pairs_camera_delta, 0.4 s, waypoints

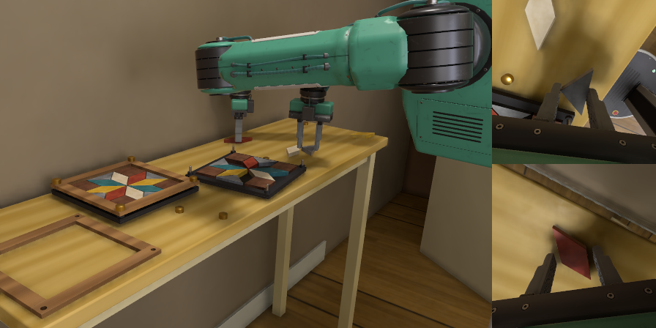R -24 -90 1484, -3 95 32, 0 -32 95, 52. L 171 -53 1286, -4 94 33, 94 15 -30, 36. Base. Camera 1280, 4 -94 -33

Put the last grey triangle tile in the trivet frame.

R: position x=-1 y=+0 z=-1 | L: position x=-73 y=+21 z=-113 rotation rx=-0.9 ry=+6.4 rz=+2.2 grip=-36 | base forward=+0 left=+0 turn_left=+0.0
